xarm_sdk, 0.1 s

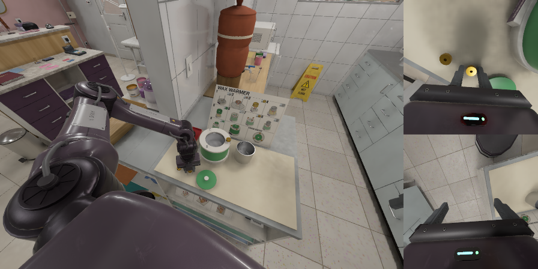R 458 -353 336, 0 0 -100, 0 100 0, 110. L 373 289 23, 0 0 -100, 68 -73 0, 32. Base. Head 34 48. Camera 121 44 690, 56 37 -74, 55 -83 0
right.set_servo_cartesian([458.4, -352.7, 336.1, -179.9, 0.0, -180.0])
right.set_gripper_position(850)
left.set_servo_cartesian([372.6, 288.9, 22.8, 179.9, -0.2, 43.0])
left.set_gripper_position(245)
base.move(0.0, 0.0, 0.0)
head.move(33.6, 48.0)

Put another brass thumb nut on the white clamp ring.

right.set_servo_cartesian([458.6, -352.5, 336.0, -179.9, 0.0, -180.0])
left.set_servo_cartesian([372.6, 288.9, 23.0, 179.8, -0.2, 43.1])
left.set_gripper_position(99)
base.move(-0.1, 0.0, 0.0)
